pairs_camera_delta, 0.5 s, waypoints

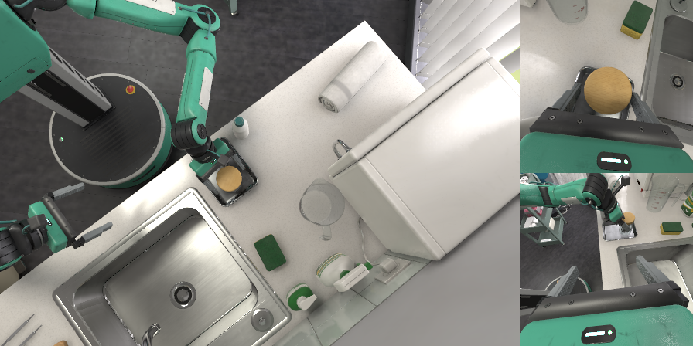R -401 81 892, 61 -35 71, 63 76 -16, 110. L -95 14 1097, 41 54 74, -72 69 -10, 94. Camera 1162, 0 -14 -99

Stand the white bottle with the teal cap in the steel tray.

R: position x=+0 y=+0 z=+0 rotation rx=+0.0 ry=+0.1 rz=+0.0 | L: position x=-43 y=-85 z=-95 rotation rx=+0.2 ry=-0.4 rz=-3.3 grip=-6
